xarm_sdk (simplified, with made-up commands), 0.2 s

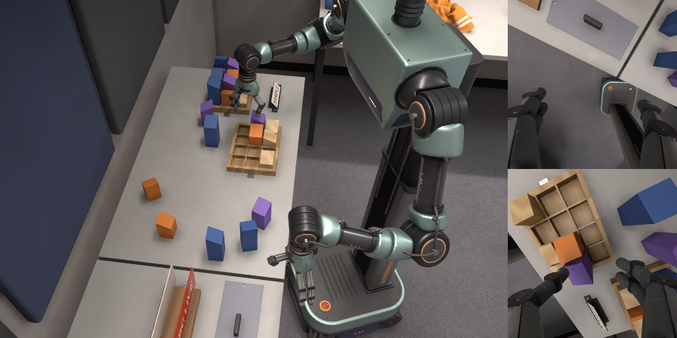R 352 -381 147, 1 -1 -100, 72 -69 1, 67, tips 0 -43 145, 12 42 147, -12 42 147. L 403 340 222, 0 0 -100, 0 -100 0, 126, tips 0 75 145, 12 -74 147, -12 -74 147. Base. Camera 664 884 1365, -16 -62 -77, -97 26 0
right.set_servo_cartesian([351.7, -380.9, 146.7, 179.3, -0.1, 46.4])
right.set_gripper_position(454)
right.move_thumb(0.0, -42.7, 145.1)
right.move_index(11.5, 41.9, 146.8)
right.move_middle(-11.5, 41.7, 146.7)
left.set_servo_cartesian([403.2, 340.5, 222.4, -180.0, 0.1, 0.0])
left.set_gripper_position(850)
left.move_thumb(0.0, 75.1, 145.4)
left.move_index(11.5, -74.1, 146.5)
left.move_middle(-11.5, -74.1, 146.5)
base.move(0.0, 0.0, 0.0)

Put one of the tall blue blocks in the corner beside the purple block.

right.set_servo_cartesian([393.0, -382.3, 151.7, 179.4, 0.0, 25.4])
right.set_gripper_position(457)
right.move_thumb(0.0, -42.9, 145.1)
right.move_index(11.5, 41.6, 146.7)
right.move_middle(-11.5, 42.5, 146.7)
left.set_servo_cartesian([403.7, 340.8, 222.1, -180.0, 0.1, 0.0])
base.move(0.1, -0.1, 0.0)
